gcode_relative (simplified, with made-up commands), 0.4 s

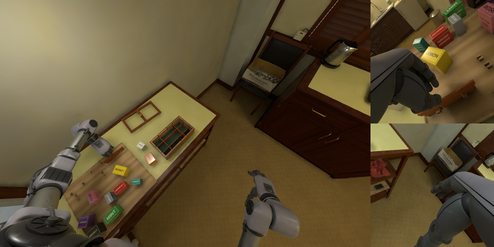R 350 -270 1103, 0 0 -100, 100 0 0, 96, tips 15 -12 123, 26 105 124, 5 106 125, -16 106 122, -40 102 103. L 253 579 956, 0 0 -100, 38 92 0, 12, tips 14 -33 124, 22 -61 125, 5 -60 125, -11 -40 66, -27 -38 59. Base. Camera 221 22 1783, 44 16 -88, 34 -94 0

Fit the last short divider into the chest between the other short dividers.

T2 G91 G1 X0.2 Y1.7 Z-35.4 A0.0 B0.0 C0.5 S11.0
T2 M100 (middle) 0.0 1.4 0.4
